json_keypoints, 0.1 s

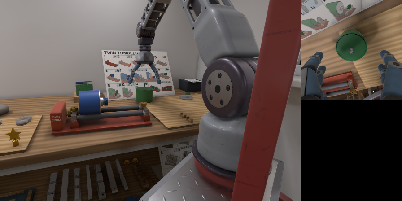R 806 -280 120, -10 11 -99, -76 -65 1, 126, tips 18 -73 147, 18 73 147, -18 73 147, -18 -73 147. Base. Camera 205 420 290, 60 -75 -28, -78 -63 3
{"arm": {"points": [818.8, -293.2, 238.3, 862.1, -232.5, 119.2, 750.6, -326.9, 120.2], "thumb": [18.5, -72.9, 147.0], "index": [18.4, 73.3, 147.1], "middle": [-18.4, 73.3, 146.8], "ring": [-18.4, -73.2, 146.8]}, "base": [0.0, 0.0, 0.000]}

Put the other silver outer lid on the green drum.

{"arm": {"points": [809.6, -304.4, 250.5, 848.6, -249.4, 131.3, 747.8, -334.7, 132.1], "thumb": [18.5, -60.8, 147.0], "index": [18.4, 65.3, 147.1], "middle": [-18.4, 65.3, 146.8], "ring": [-18.4, -65.2, 146.8]}}
